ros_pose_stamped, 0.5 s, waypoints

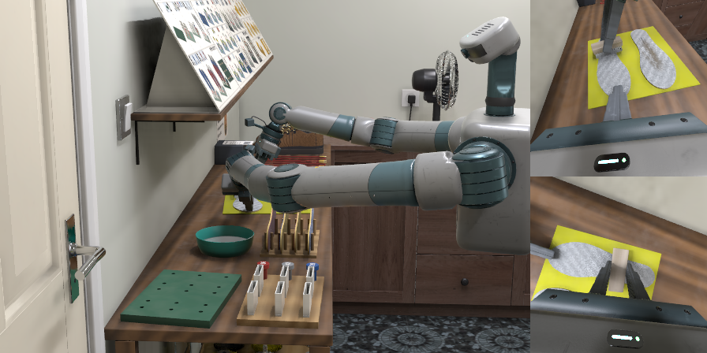R 831 -430 847, 37 21 -90, 46 -89 -1, 33. L 765 -275 835, 21 -75 -63, -97 -26 -1, 0. Base. Camera -57 1879 1446, 33 -92 -22, -94 -34 -1
right_pose: {position: {x: 0.8309, y: -0.4302, z: 0.8472}, orientation: {x: -0.948, y: -0.231, z: -0.211, w: 0.057}}
right_gripper: {position: 0.0334}
left_pose: {position: {x: 0.7650, y: -0.2755, z: 0.8346}, orientation: {x: 0.715, y: -0.550, z: 0.345, w: 0.261}}
left_gripper: {position: 0.0000}
base: {forward: 0.0000, left: 0.0000, turn_left: 0.000}

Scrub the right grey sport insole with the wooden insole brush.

right_pose: {position: {x: 0.8239, y: -0.4109, z: 0.8435}, orientation: {x: -0.950, y: -0.228, z: -0.209, w: 0.050}}
right_gripper: {position: 0.0002}
left_pose: {position: {x: 0.7651, y: -0.2749, z: 0.8222}, orientation: {x: 0.719, y: -0.553, z: 0.335, w: 0.256}}
base: {forward: 0.0001, left: 0.0000, turn_left: 0.000}
